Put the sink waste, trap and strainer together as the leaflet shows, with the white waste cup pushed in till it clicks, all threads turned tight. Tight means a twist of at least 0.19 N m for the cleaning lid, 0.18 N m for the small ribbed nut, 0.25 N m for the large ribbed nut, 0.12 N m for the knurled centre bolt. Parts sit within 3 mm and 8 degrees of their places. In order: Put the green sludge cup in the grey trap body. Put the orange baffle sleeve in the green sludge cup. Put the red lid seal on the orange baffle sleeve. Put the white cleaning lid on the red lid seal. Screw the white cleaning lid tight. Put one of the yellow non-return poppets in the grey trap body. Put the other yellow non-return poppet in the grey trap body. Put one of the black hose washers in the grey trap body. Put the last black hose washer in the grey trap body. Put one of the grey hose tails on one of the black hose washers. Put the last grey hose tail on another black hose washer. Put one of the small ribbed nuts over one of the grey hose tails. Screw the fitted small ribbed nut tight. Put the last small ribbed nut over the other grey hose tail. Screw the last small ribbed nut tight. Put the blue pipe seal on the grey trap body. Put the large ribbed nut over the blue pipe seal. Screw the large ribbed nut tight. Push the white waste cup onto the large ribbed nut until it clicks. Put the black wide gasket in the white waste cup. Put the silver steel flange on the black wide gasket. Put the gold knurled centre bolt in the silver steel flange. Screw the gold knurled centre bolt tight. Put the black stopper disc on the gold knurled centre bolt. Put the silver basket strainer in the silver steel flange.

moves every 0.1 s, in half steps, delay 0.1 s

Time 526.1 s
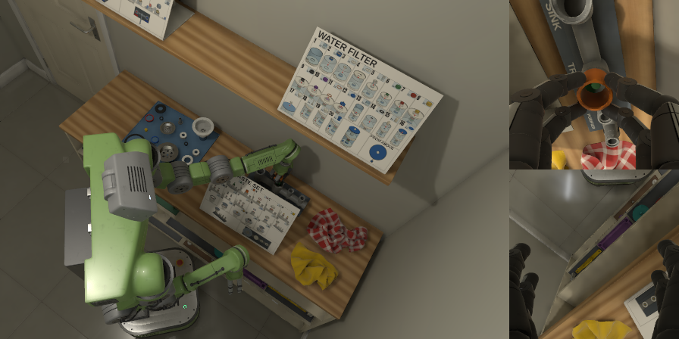C562 R526904338499600500479500598126t518426647i518574647m482574647r482426647e459869310 L579908456500600500576500565018t519517646i518484646m482485646r482516646e506851431

Li502512496m502511496r502488496
Li502512496m502512496r502488496
L501498498500498500500i502512496m502512496r502488496
L510498492500496500500i502512496m502512496r502488496
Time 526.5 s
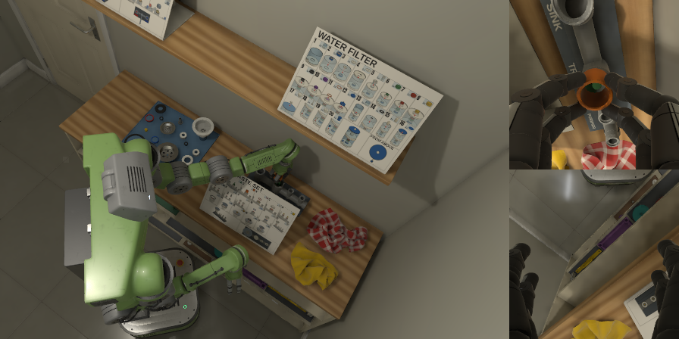C562 R524903339500600500479500598126t518426647i518574647m482574647r482426647e459869310 L578907457500600500576500565018t519517646i518484646m482485646r482516646e506851431

L513502489500494500500i502512496m502512495r502488496
L508504492i502512496m502512495r502488496
L499506496i502512496m502512495r502488496
L496500501501500498500i502512496m502511496r502488496
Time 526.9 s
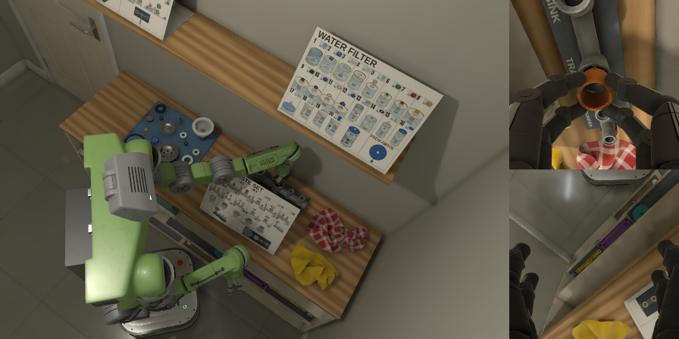C562 R525904338500600500479500598126t518426647i518574647m482574647r482426647e459869310 L581908455500600500574500567018t519518646i518484646m482485646r482516646e507850430

Li502512496m502511496r502488496
Li502512496m502511496r502488496
Li502512496m502511495r502488495
Li502512496m502512495r502488495
